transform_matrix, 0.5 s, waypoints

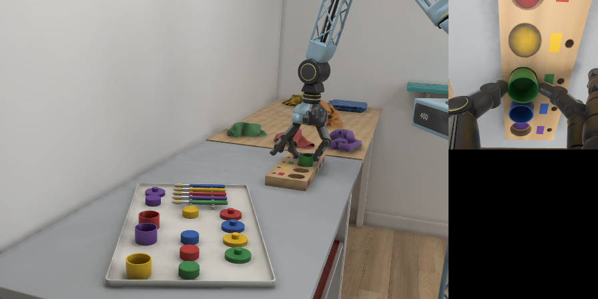R 382 -386 72, 1 -2 -100, 86 -51 2, 45, tips 0 -35 175, 30 106 172, 0 33 178, -30 95 176. Base. Camera 962 1182 510, -18 -95 -25, -98 18 4
matrix: 0.510 0.860 0.007 0.382 0.860 -0.510 -0.021 -0.386 -0.014 0.016 -1.000 0.072; gripper: 0.045; thumb: 0.000 -0.035 0.175; index: 0.030 0.106 0.172; middle: 0.000 0.033 0.178; ring: -0.030 0.095 0.176
base: 0.000 0.000 0.000

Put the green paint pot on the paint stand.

matrix: 0.510 0.860 0.006 0.382 0.860 -0.510 -0.025 -0.386 -0.019 0.018 -1.000 0.055; gripper: 0.030; thumb: 0.000 -0.028 0.174; middle: 0.000 0.022 0.175
